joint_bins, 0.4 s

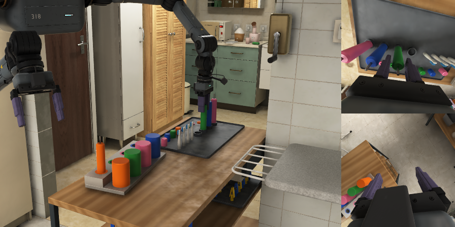R joints 7 10 -3 120 16 -101 -2, 507 -302 294, 44 -10 -89, -15 -99 3, 94. L joints 84 78 -126 88 -49 0 -63, 349 562 117, 0 0 -100, 27 -96 0, 40. Torso joints 756. Camera 1459 -793 619, -67 69 -29, 72 70 1

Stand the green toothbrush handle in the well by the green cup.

128 128 128 128 128 128 128 255 128 128 128 128 128 128 128 0 128
